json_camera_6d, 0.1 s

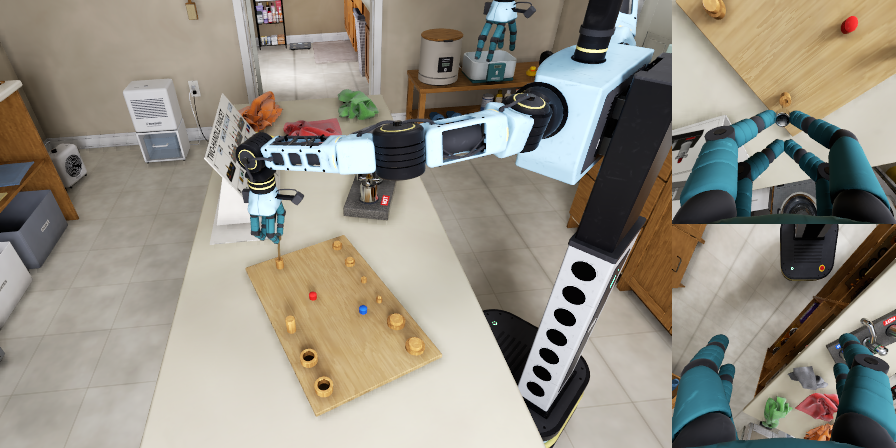R 465 -506 1294, 4 80 60, -70 45 -55, 112, tips 19 -66 131, 19 66 131, -19 66 131, -19 -66 131. L -157 26 1060, 4 79 61, -20 60 -77, 11, tips 18 12 130, 19 -15 131, -19 -6 130, -19 6 130. Base. Camera 767, -4 -80 -61
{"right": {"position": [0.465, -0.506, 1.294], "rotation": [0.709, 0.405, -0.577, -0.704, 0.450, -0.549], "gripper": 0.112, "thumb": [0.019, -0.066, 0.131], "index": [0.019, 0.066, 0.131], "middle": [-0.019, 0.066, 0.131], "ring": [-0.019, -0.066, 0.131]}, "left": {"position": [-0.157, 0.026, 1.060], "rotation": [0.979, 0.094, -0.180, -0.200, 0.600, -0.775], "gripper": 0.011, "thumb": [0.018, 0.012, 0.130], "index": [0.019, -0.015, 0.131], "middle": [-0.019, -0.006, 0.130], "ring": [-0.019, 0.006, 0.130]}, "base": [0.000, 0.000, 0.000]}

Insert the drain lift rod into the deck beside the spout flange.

{"right": {"position": [0.465, -0.506, 1.294], "rotation": [0.709, 0.405, -0.577, -0.704, 0.450, -0.549], "gripper": 0.112, "thumb": [0.019, -0.066, 0.131], "index": [0.019, 0.066, 0.131], "middle": [-0.019, 0.066, 0.131], "ring": [-0.019, -0.066, 0.131]}, "left": {"position": [-0.158, 0.017, 1.054], "rotation": [0.979, 0.094, -0.180, -0.200, 0.600, -0.774], "gripper": 0.000, "thumb": [0.018, 0.005, 0.128], "index": [0.019, -0.003, 0.126], "middle": [-0.019, 0.005, 0.125], "ring": [-0.019, -0.004, 0.125]}, "base": [0.000, 0.000, 0.000]}
